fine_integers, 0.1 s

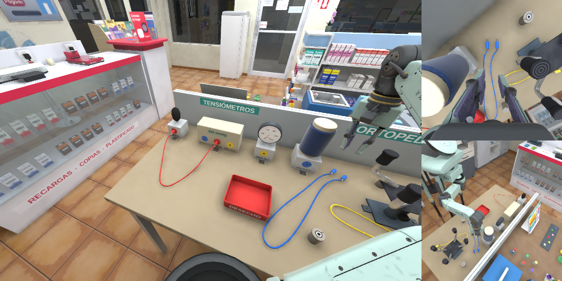R 620 -452 189, -7 -4 -100, -81 -58 8, 27. Base. Camera 241 3 518, 76 3 -64, 3 -100 0
62048,-45191,18863,27292,-14128,-639,2652,0,0,0

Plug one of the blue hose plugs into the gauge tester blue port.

63766,-48635,14363,26114,-15314,-886,2652,19,-2,-1
